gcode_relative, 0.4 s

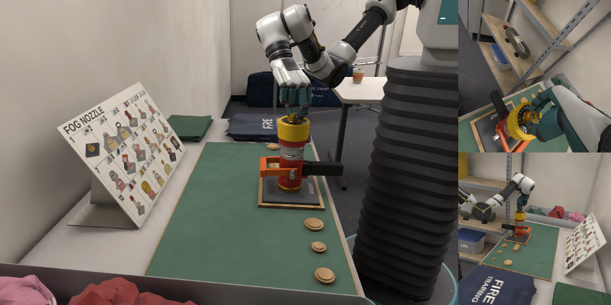R 533 -268 247, 1 0 -100, 51 86 1, 19, tips 15 30 124, 24 63 125, 6 65 125, -10 40 66, -21 39 60. Base. Camera 1241 59 490, -72 -55 -42, -60 80 -2

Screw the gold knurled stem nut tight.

G91 G1 X0.4 Y-0.1 Z0.2 A-0.2 B0.4 C-34.6 S0.4
M100 (thumb) 3.2 21.8 -9.1
M100 (index) -1.9 -11.3 -3.8
M100 (middle) -1.0 -10.9 -4.7
M100 (ring) 0.1 -0.4 -4.6
M100 (little) 0.9 0.5 -2.9
